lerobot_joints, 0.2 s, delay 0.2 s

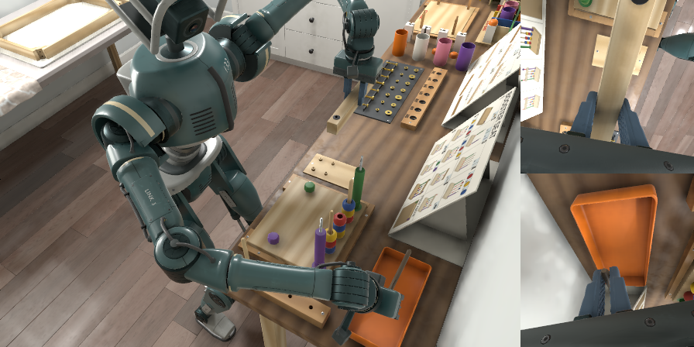R joints 79 32 -78 54 -78 67 -77, 651 -181 123, 22 48 -85, -97 -1 -25, 8. L joints 138 55 -124 116 -64 86 142, 385 250 271, 0 0 -100, -100 0 0, 27. Torso joints 402. Base. Camera 707 -630 943, -42 56 -72, 84 54 -7
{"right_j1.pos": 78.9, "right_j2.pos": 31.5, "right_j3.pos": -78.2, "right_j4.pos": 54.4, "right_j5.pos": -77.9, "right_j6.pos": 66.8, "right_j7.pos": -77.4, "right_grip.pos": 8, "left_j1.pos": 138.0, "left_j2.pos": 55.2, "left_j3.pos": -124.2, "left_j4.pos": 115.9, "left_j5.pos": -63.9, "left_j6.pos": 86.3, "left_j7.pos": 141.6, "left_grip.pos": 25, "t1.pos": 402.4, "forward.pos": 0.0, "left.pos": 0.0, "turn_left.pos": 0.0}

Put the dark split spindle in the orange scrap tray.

{"right_j1.pos": 72.6, "right_j2.pos": 29.4, "right_j3.pos": -78.3, "right_j4.pos": 50.0, "right_j5.pos": -78.3, "right_j6.pos": 61.6, "right_j7.pos": -82.4, "right_grip.pos": 0, "left_j1.pos": 138.0, "left_j2.pos": 55.2, "left_j3.pos": -124.2, "left_j4.pos": 115.9, "left_j5.pos": -63.8, "left_j6.pos": 86.3, "left_j7.pos": 141.6, "left_grip.pos": 14, "t1.pos": 402.5, "forward.pos": -0.1, "left.pos": 0.0, "turn_left.pos": 0.0}
